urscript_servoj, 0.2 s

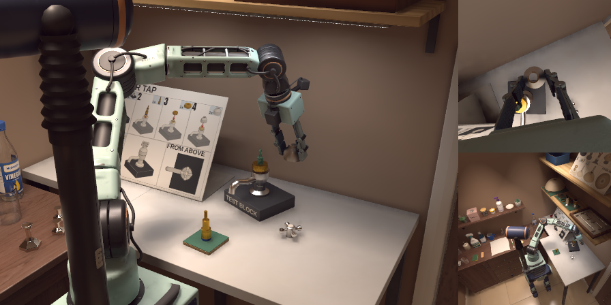R joints 51 52 -91 94 70 72 -48, -104 -582 162, -6 -41 -91, -99 16 0, 51. Torso joints 239. Base. Camera -587 586 689, 46 -80 -39, -86 -50 0
servoj([0.8866, 0.9065, -1.5861, 1.6363, 1.2235, 1.2496, -0.8463])
rq_move(161)
set_torso([0.239])
set_base([0.000, 0.000, 0.0000])

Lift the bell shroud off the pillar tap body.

servoj([0.9762, 0.9625, -1.4964, 1.6243, 1.2970, 1.1871, -0.8836])
rq_move(179)
set_base([0.000, 0.000, -0.0004])
